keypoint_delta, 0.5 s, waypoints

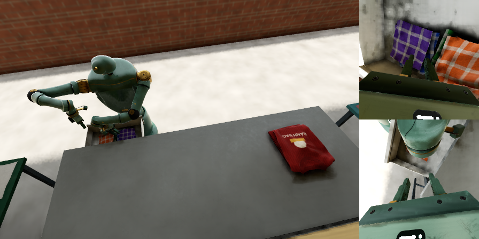R -761 1007 771, -1 100 0, 74 1 -67, 49. L -587 1219 833, 44 90 6, -88 45 -17, 28. Base. Camera 1955, -3 78 62, 100 4 0

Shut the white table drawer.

R500500500 L527432504435511489459528494
